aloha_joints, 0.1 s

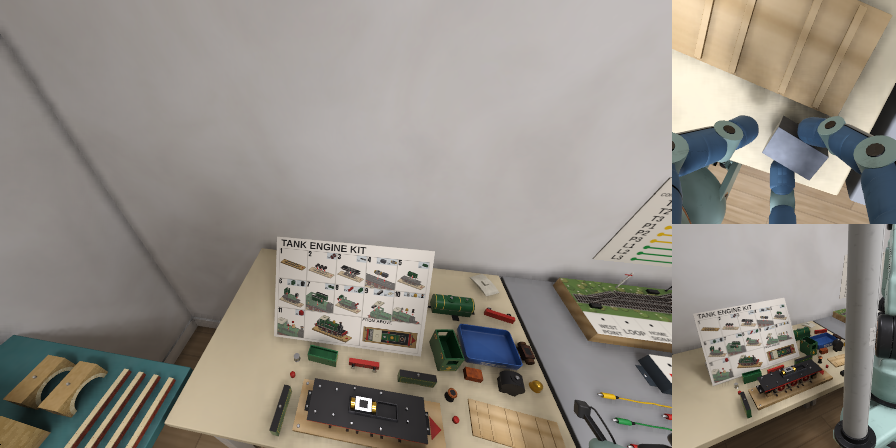R joints 51 24 138 41 23 14, 193 -219 31, 5 16 -99, -23 -96 -16, 30, tips 0 -28 146, 18 9 149, -18 9 149. Torso joints 256. Base. Camera 59 223 716, 77 12 -63, 16 -99 0
[0.888, 0.417, 2.401, 0.712, 0.405, 0.243, 0.21, 0.000, -0.028, 0.146, 0.018, 0.009, 0.149, -0.018, 0.009, 0.149, 0.256, 0.000, 0.000, 0.000]

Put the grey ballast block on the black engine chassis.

[0.826, 0.348, 2.458, 0.693, 0.377, 0.113, 0.11, 0.000, -0.028, 0.146, 0.012, 0.008, 0.147, -0.012, 0.007, 0.147, 0.256, 0.000, 0.000, 0.000]
